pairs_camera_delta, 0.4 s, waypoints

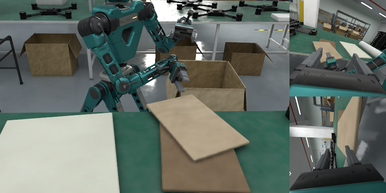R 179 -53 1210, 17 61 -77, -29 78 55, 47. L 186 -294 1296, -18 55 -82, -98 -21 7, 94. Camera 635, 1 -87 -50

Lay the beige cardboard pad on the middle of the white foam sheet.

R: position x=-18 y=+15 z=+24 rotation rx=-2.0 ry=+4.0 rz=-5.6 grip=-3 | L: position x=+0 y=+0 z=+0
